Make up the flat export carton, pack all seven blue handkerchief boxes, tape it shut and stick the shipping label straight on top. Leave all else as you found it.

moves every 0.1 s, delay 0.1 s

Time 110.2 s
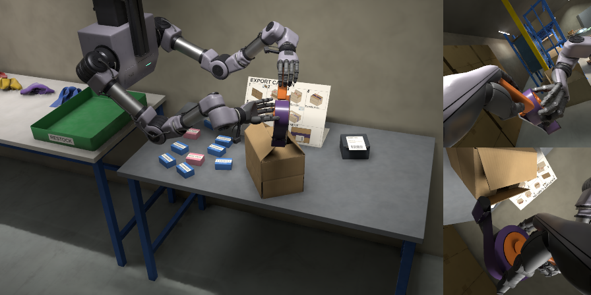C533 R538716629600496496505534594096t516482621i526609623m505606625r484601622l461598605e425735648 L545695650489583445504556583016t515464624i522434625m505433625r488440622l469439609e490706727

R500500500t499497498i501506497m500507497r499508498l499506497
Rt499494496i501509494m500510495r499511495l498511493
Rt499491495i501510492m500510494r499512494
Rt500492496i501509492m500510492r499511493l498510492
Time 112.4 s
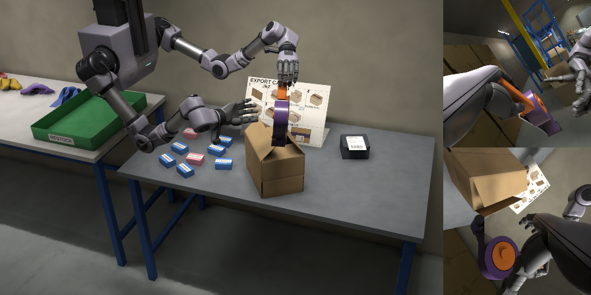C533 R521717630600496496505534594096t515472616i528621614m505622615r482621612l458614594e413745648 L545695650489583445504556583016t515464624i522434625m505433625r488440622l469439609e490706726

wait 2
R501500500
R502500500
Lt507466483
hold
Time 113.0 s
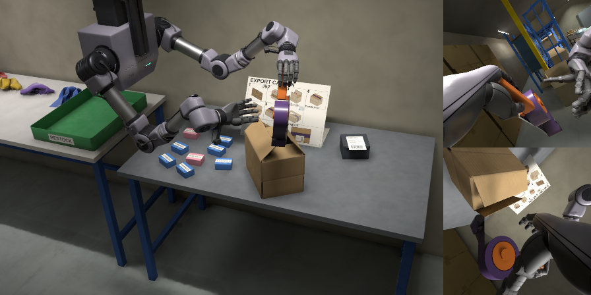C533 R521717630600496496505534594096t515472616i528621614m505622615r482621612l458614594e413745648 L545695650489583445504556583016t515464624i522434625m505433625r488440622l469439609e490706726

hold
Rt503501501i500501500l499502498
Rt526519506i501507496m500505500r500502499
Rt556553500i501513492m500513498r499508497l499503497
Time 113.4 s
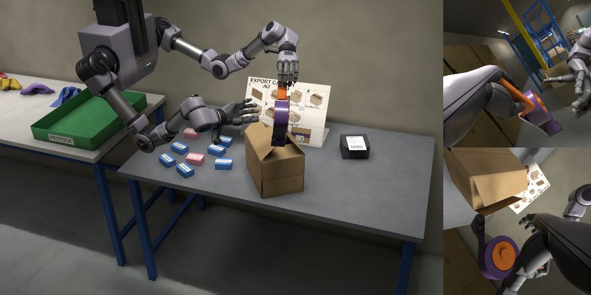C533 R521717630600496496505534594096t517473617i528622614m505622615r482622612l457614594e413745648 L545695650489583445504556583016t516464624i522434625m505433625r488440622l469439609e490706726

Rt560585480i502518486m500525491r499513494
Rt526601459m500524488r498518489l499504495
Rt488582459i501508492m500514491l499506493
Ri501504495
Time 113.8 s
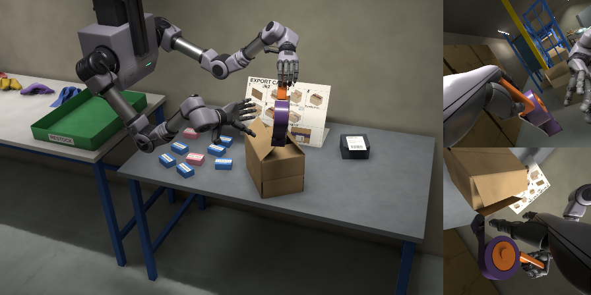C533 R521717630600496496505534594057t583572590i530640601m505649605r481639603l457617592e413745648 L545695650489583445504556583016t516464624i522434625m505433625r488440622l469439609e490706726

Rt481518492m500503498r500504496
Rt491506498m500502499
R502502500502501502500t494503499m500501499 L501500498500499500500
R506508500507502506500 L501502495501498500500
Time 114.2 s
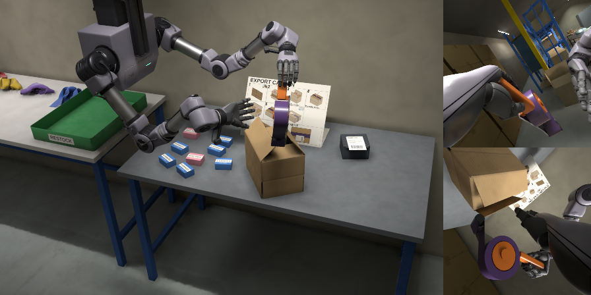C533 R521717630600496496505534594030t558603575i530643597m505653603r480645598l456619589e413745648 L545695650489583445504555583016t516464624i522434625m505433625r488440622l469439609e490706726

R511516501513503511500 L502504491503497501500
R515524503519504516500m500501499 L504506488504496502500
R517528506524505519500 L505508486505495501500
R517530509525506521500 L505509486505494501500
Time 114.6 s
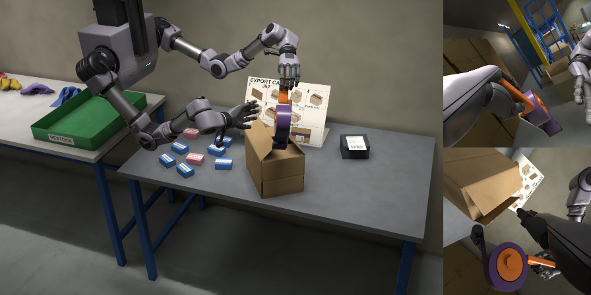C533 R526725630598516492505515599029t555604574i530643597m505653602r480645597l456619589e416743650 L547697647490586450499551586016t516464624i522434625m505433625r488440622l469439609e489704723

R515529512524506522500 L504509487505494501500
R514529515524506522500 L503508487506494500500
R513528516523506522500 L503508487506494499500
R511529518523507523500 L502508487506494499500
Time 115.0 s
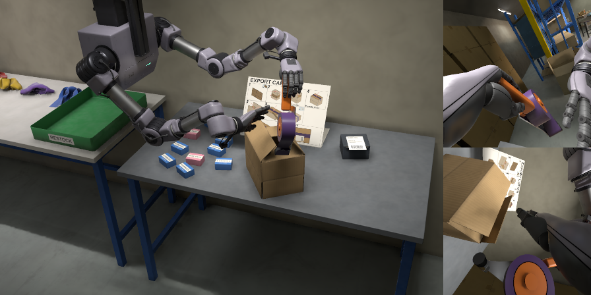C533 R532740637586551496516481597029t555604574i530643597m505654602r480645597l456620589e423739653 L548702641493591458490541591016t516464624i522434625m505433625r488440622l469439609e486700717

R509526521523507523500 L501508488506494499500
R508526524523507524500 L500507487507495499500
R507524525522507524500 L500507488507495499500
R506523525520507524500 L500506489506495498500
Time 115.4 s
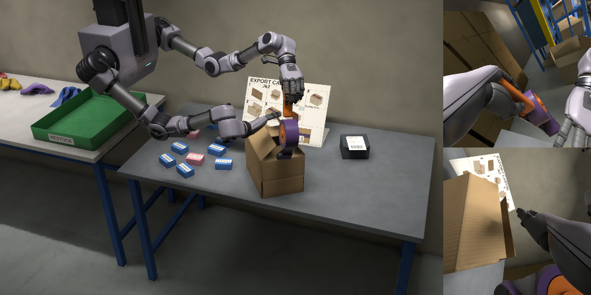C533 R534751645567574507533462586029t555604574i530643597m505654602r480645597l456620589e426736656 L549706637496594466485533593016t516464624i522434625m505433625r488440622l469439609e484697713

R505523527520507524500 L499506489506495497500
R503522529519507524500 L498507489507496497500
R501526527516506522500 L498509492506496497500
R499534521511504516500 L498515497504497497500
